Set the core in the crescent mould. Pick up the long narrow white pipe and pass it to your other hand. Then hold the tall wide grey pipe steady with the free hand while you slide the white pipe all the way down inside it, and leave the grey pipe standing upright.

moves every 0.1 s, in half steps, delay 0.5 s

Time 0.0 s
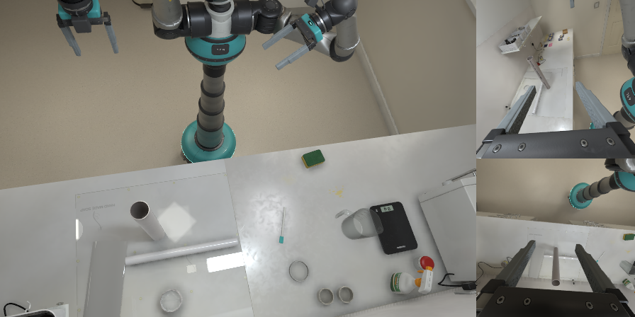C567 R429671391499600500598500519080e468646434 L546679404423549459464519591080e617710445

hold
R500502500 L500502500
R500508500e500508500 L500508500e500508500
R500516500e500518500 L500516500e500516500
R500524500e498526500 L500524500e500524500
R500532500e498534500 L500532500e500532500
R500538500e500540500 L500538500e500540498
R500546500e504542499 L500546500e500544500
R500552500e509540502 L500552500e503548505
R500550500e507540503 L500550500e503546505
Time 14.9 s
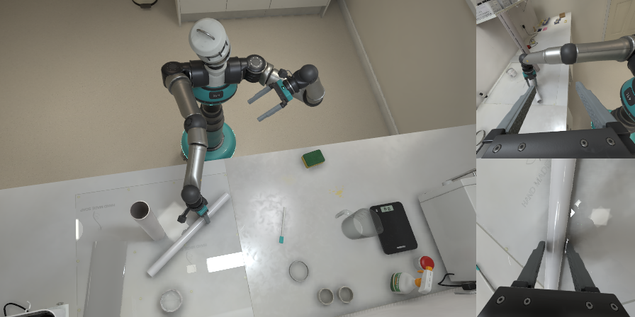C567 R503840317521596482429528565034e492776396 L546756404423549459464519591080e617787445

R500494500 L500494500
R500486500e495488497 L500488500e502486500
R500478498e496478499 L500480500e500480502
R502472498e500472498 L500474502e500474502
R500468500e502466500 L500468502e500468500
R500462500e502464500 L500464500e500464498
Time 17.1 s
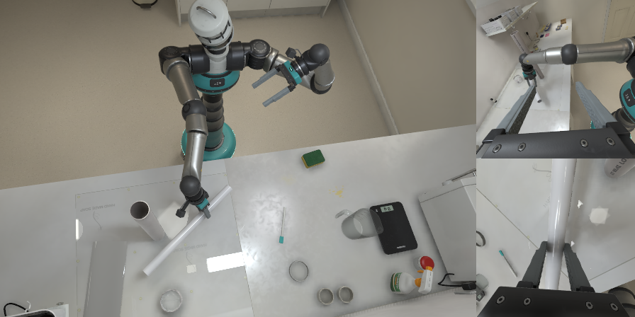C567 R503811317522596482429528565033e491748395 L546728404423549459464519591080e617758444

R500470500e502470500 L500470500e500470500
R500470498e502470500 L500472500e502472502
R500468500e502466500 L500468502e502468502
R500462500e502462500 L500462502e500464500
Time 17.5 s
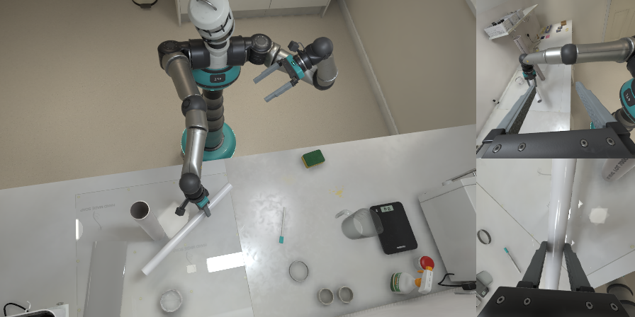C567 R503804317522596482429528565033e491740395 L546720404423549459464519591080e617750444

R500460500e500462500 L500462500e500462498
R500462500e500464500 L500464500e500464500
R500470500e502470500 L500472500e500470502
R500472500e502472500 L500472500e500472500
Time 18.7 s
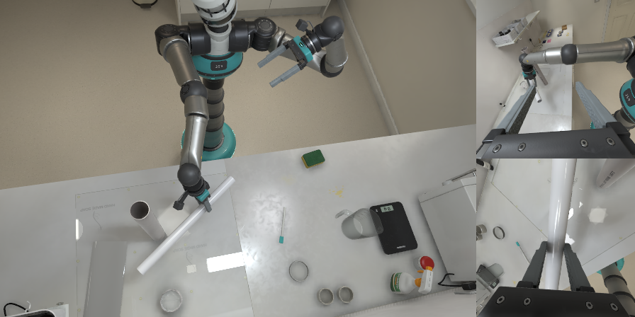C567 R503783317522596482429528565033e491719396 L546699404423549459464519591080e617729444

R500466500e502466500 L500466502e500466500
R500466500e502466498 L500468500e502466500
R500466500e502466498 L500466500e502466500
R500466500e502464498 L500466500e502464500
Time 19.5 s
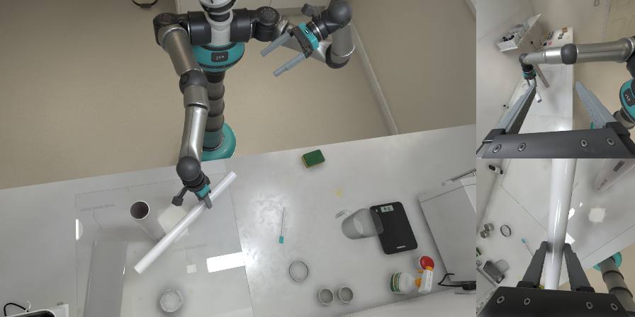C567 R503769317522596482429528565033e491705395 L546685404423549459464519591080e617716444

R500466500e500468498 L500468500e502468498
R500468500e502468498 L500468500e500468498
R500466498e500466500 L500468500e500468500
R500466500e500466500 L500468502e502466500
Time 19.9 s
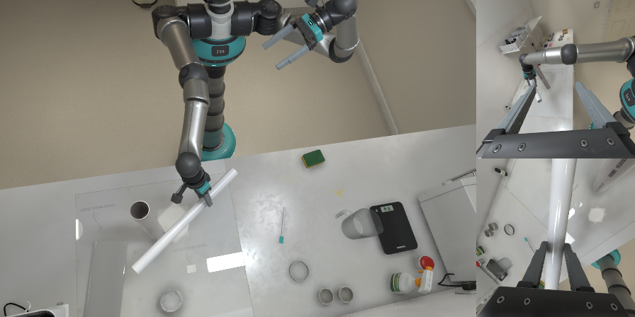C567 R503761317522596482429528565033e491697395 L546677404423549459464519591080e617707444

R500468500e502468500 L500468502e500468500
R500466500e502468500 L500468500e500468500
R500468500e502468500 L500468500e500468500
R500466500e502466498 L500468500e502466500
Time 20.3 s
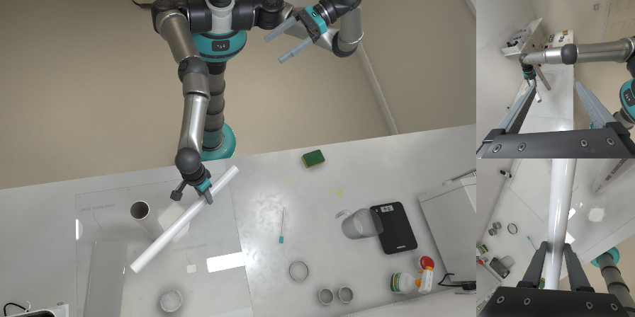C567 R503754317522596482429528565033e491690395 L546670404423549459464519591080e617700444

R500470500e502466500 L500470500e503470503
R500476500e502468500 L500476500e503474505
R500484500e502478500 L500484500e503482503
R500488500e502488500 L500490500e500488502
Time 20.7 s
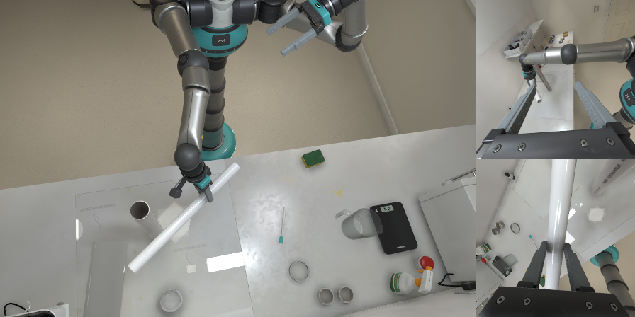C567 R503747317522596482429528565033e491683395 L546663404423549459464519591080e617693444

Re502494500
hold
hold
R500496500 L500498498
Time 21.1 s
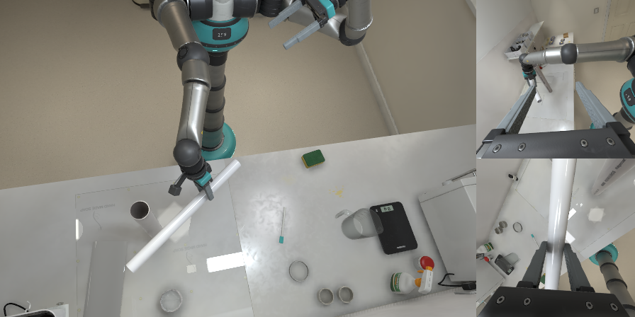C567 R503741317522596482429528565033e491677395 L546657404423549459464519591080e617688445

R502486498500500498500 L499492484503498505500
R503470495497500495500 L494484464505496511500
R497444486490500484500 L481470443506494517500
R486422481482500475500e497450513 L466458428509490525500
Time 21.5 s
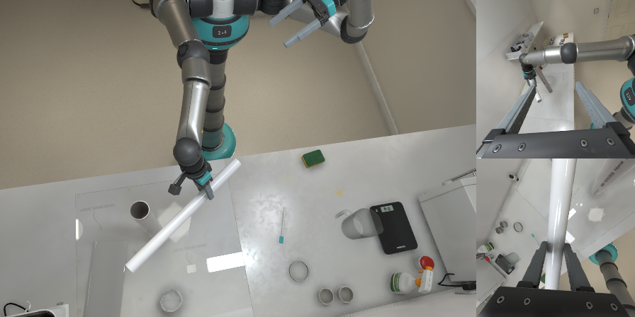C567 R503740317522596482429528565033e491676395 L546656404423549459464519591080e618687445

R466408477472500475500 L446452424510486527500
R454402475463498481500 L433450427510484527500
R446404477459496491500 L426448434507482523500
R442410478455496500500 L423450439503482522500
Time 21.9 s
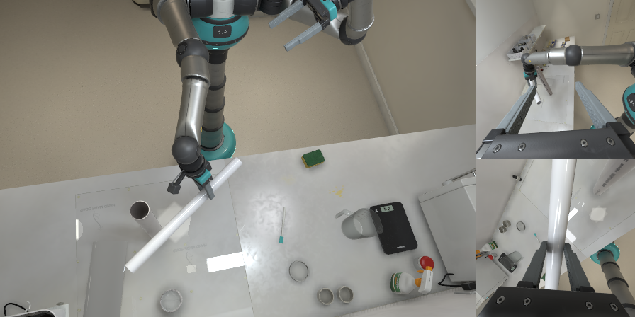C567 R504734316527594480431534564033e490673396 L544653397420544459461514591080e615686441

R441420482452494506500 L422454443500482518500
R444428488452492513500 L423456447499482515500
R447438493453490518500 L428460452497482513500
R452444496453490520500 L433464455494482511500
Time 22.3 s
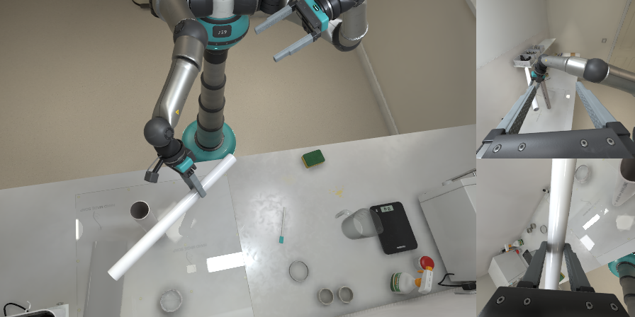C567 R495714311541581458436558550033e489658401 L531642381418532453450498586080e606681430

R457452499456490522500 L438466458494484510500
R462458502456488524500 L438468460493484508500
R465466508457488526500 L441470464493486506500
R468470511457488526500e495484513 L443472463493486504500
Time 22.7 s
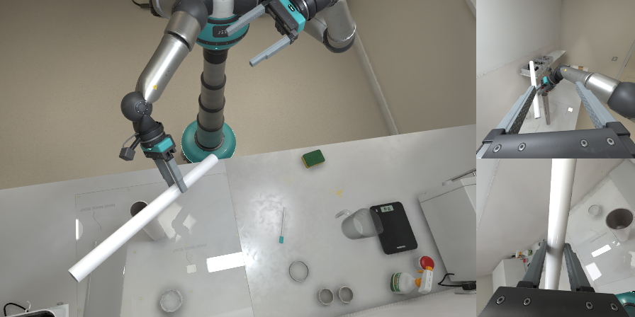C567 R482698308538565434429566523033e489648408 L514633369421523443440491579080e596674422

R473476516457486526500 L445474463491486504500
R478480519457486526500 L447474464489486505500
R481488525457486526500 L449476462490486502500
R486494530458486525500e496508491 L449476462490486502500
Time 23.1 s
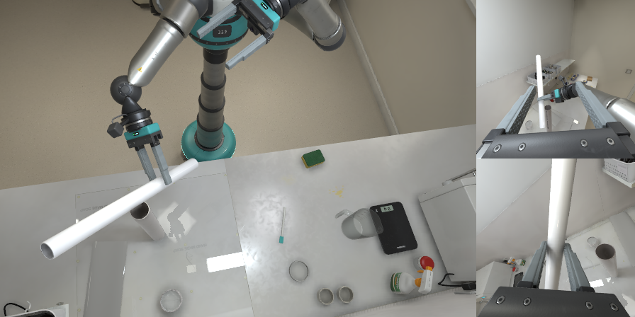C567 R474689309535546418417556496033e489643412 L501626360427516433432491572080e585667418

R490502537458486525500e485506489 L448476460488488503500
R495510544458486525500e486510485 L448478460486488501500
R502518547464488522500e491518479 L455482461488488501500
R508524545473490516500e498520480 L464484465490490500500
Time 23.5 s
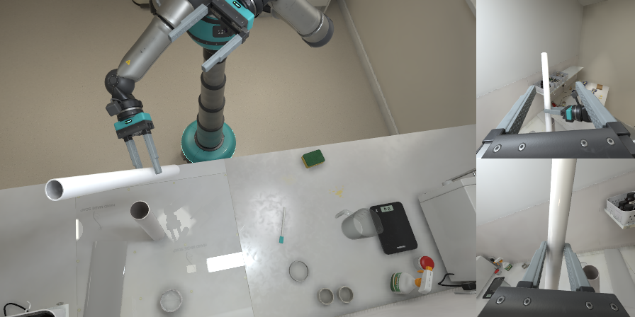C567 R469685314537525410410534472033e488642413 L489621352434510425425493565080e573661415

R510524537486494509500e501516487 L476490475494494499500
R510520527e503508495 L486492485496496501500
R507512515e502502500 L494496491496498501500
R503504505500500500500
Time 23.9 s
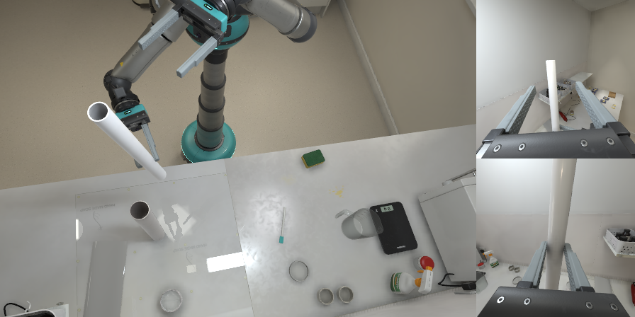C567 R467687323543504410410507457033e486645409 L478616343441503419419498559080e559657415

hold
hold
L494502491500500500474
L488502482
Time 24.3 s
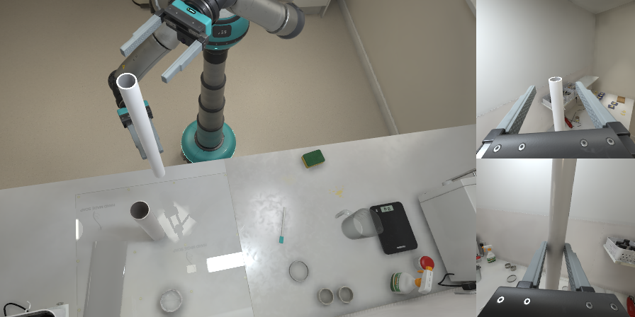C567 R469691329545500411411500455033e487647408 L474614339444500417417500556080e553656415

L479502472
L476502464502500500500
L478502466
L482500473
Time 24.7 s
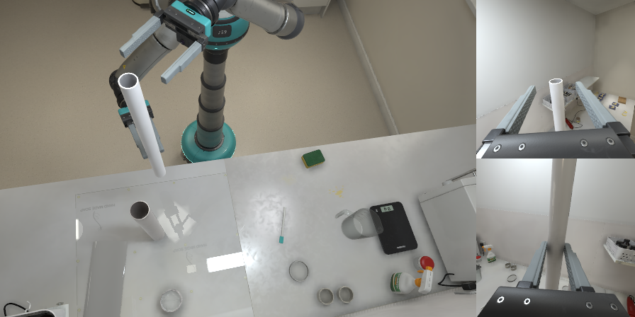C567 R469691329545500411411500455033e487647408 L473615338444500417417500556076e552656415

L487500480
L493498487
L497498495
L500500498
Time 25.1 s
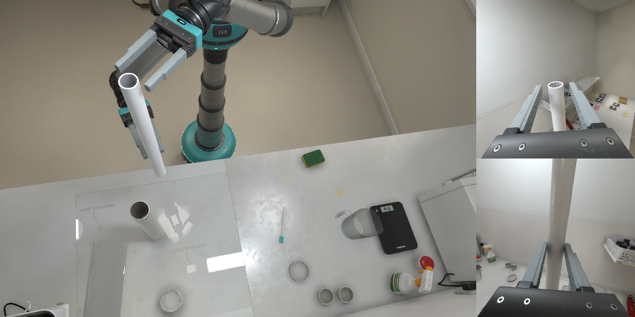C567 R469691329545500411411500455033e487647408 L469615331444501417417500556054e542655416

hold
L500500500500500498460
L500500500500500498460
L500500500500500500460
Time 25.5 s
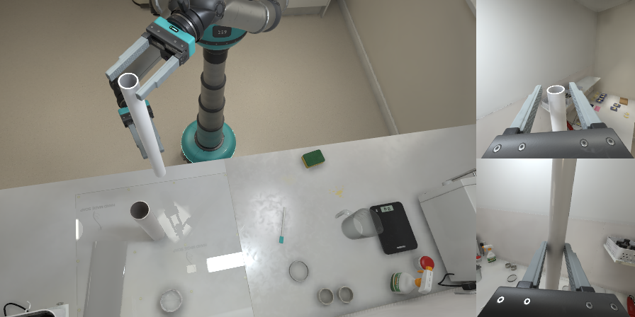C567 R469691329545500411411500455033e487647408 L467615328444501417417500556054e537654418

L500500500500500500461
hold
hold
hold
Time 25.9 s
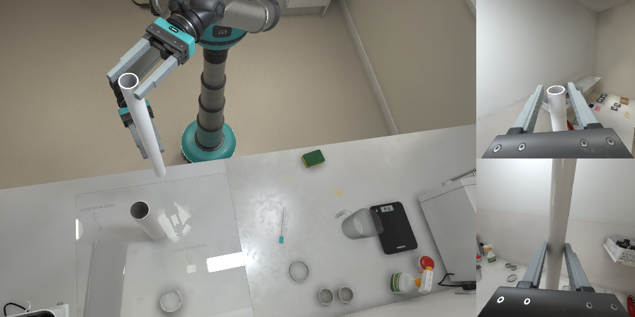C567 R469691329545500411411500455033e487647408 L467615327444501417417500556039e536654418

hold
R500500500498500500515
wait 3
R498502509500500500532 L503498503
R493506522 L507496505
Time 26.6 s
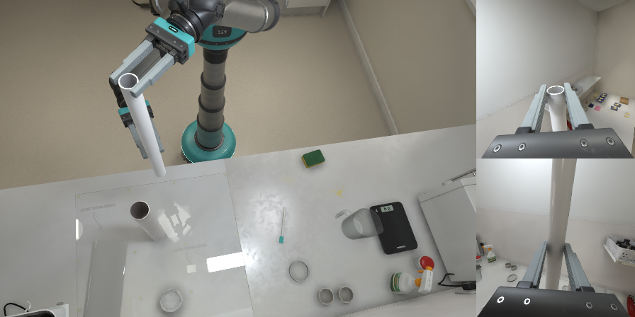C567 R469691329545500411411500455033e487647408 L467615327444501417417500556033e536654418

R478520529502496502500 L513492503498498502500
R460544525507494505500 L515486505497498503500
R448564507512490508500 L513484503495498503500
R447574483514488509500e441548456 L509486502495498503500
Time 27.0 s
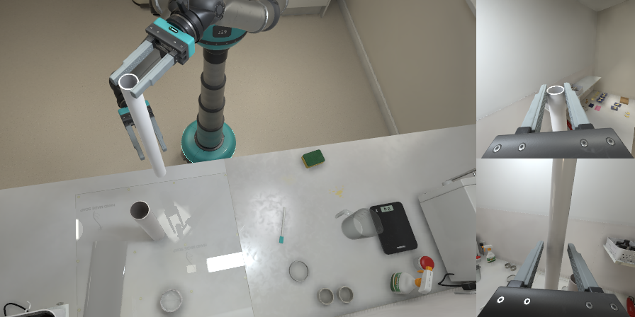C567 R469691329545500411411500455052e487647408 L467615327444501417417500556033e537654418

R452578466514490509500e440554458 L508488500497498503500
R456580458512490508500 L506490501497498503500
R461580453512490508500 L505490503
R465580450512490508500 L502494502497498503500
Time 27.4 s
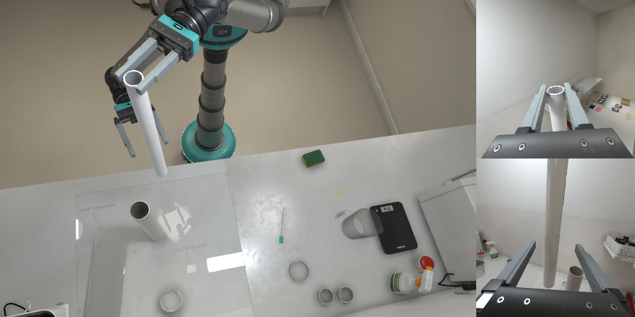C567 R463698334548504412412500452080e480651402 L470613329445499417417500555033e540654417

R472580449510492508500 L502494500
R478582447510492508500 L504498499496498501500
R487576452510494508500 L506498501
R495566460510496506500 L506500499497500503500
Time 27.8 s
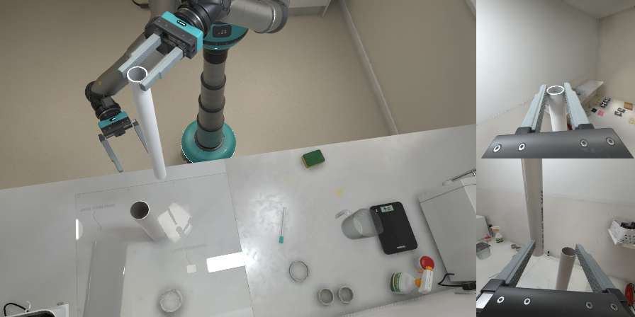C567 R453715327555516418417499444080e468665394 L471611329446495416416500554033e542654417

R503552469507496503500 L504500499
R506538480502498502500 L504502501
R504522489500500502500
hold
